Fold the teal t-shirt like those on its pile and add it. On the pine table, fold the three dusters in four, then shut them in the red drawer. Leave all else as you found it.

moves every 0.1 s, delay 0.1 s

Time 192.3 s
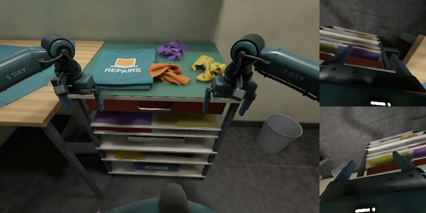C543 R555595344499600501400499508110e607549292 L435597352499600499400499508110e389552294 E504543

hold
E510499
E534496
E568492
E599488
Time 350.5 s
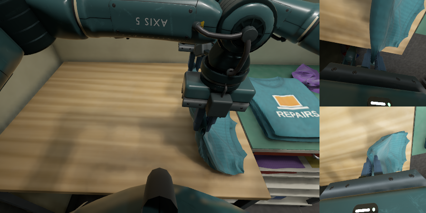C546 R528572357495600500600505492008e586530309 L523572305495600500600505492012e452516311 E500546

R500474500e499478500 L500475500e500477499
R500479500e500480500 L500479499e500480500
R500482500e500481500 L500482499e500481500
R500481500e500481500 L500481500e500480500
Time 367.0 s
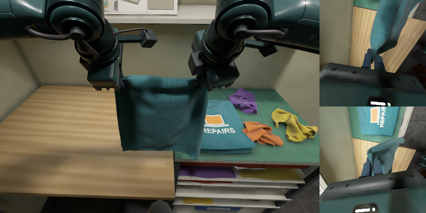C540 R528554340500584554524553418008e598522298 L475554340500583555500555417009e400514296 E500540

B499465500
B499467499
B499468500
B499470500
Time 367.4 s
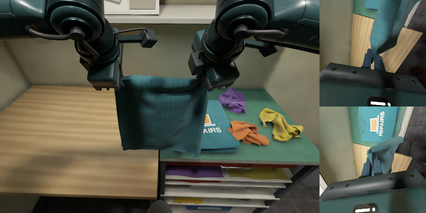C540 R528554340500584554524553418008e598522298 L475554340500583555500555417009e400514296 E500540

B499474500
B499478500
B500482500
B500487500
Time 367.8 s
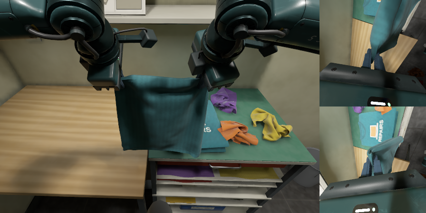C540 R528554340500584554524553418008e599522298 L475554340500583555500555417009e401514296 E500540

B500492500
B500496500
B502496500
B505492500
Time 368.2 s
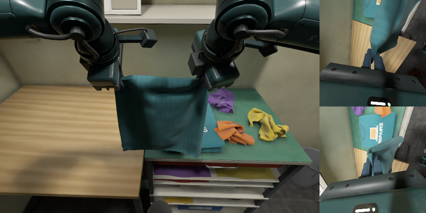C540 R528554340500584554524553418008e600522298 L475554340500583555500555417009e402514296 E500540

B510485500
B514479500
B517474500
B520470500
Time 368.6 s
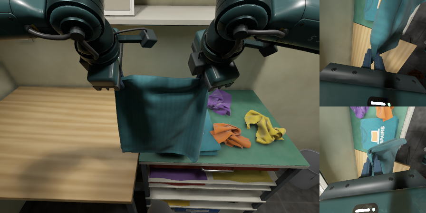C540 R528554340500584554524553418008e599522297 L475554340500583555500555417009e400514295 E500540

B521467500
B522466500
B522466500
B522467500
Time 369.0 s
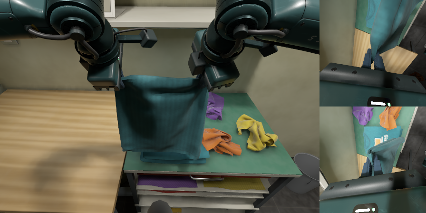C540 R528554340500584554524553418008e598522297 L475554340500583555499555417009e400514295 E500540

B521469500
B519472500
B516476500
R499499499 B513481500
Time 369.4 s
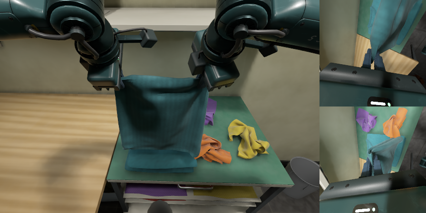C540 R528554340500584554524553418008e598522297 L475554340500584555499555416009e400514295 E500540

B509486500
B505492500
hold
hold
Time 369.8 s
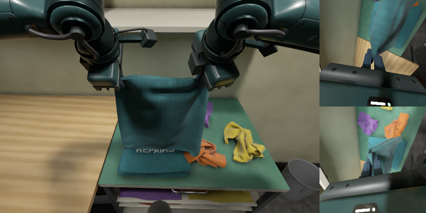C540 R528554340500584554524553418008e600522298 L475554340500584555499555416009e401514296 E500540

hold
hold
hold
hold
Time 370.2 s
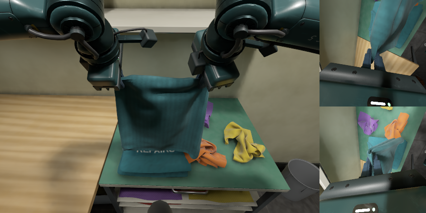C540 R528554340500584554524553418008e600522298 L475554340500583555500555417009e402514296 E500540

hold
hold
hold
hold
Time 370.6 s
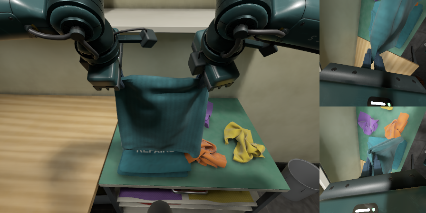C540 R528554340500584554524553418008e600522298 L475554340500583555500555417009e402514296 E500540

hold
hold
hold
hold
